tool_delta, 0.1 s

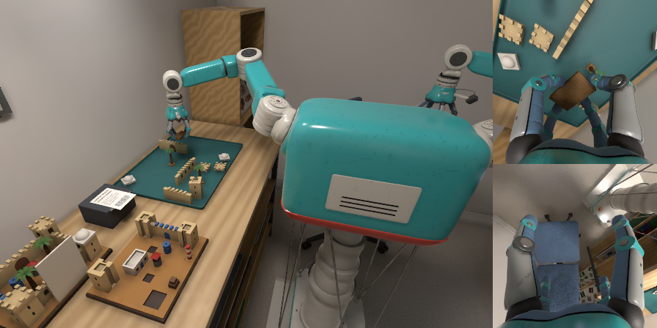R 653 372 863, 0 100 0, -96 0 27, 126, tips 0 -73 123, 72 0 123, 0 72 123, -72 0 123. L -265 485 962, -1 100 -1, -45 -1 -89, 55, tips 0 33 123, 27 0 123, 0 -36 123, -19 0 123. Base. Camera 632, 1 54 84, 100 -1 0

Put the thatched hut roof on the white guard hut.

R500500500500500500500 L527561488499500497485t500491497i486500494m499513497r512500495 B500500500
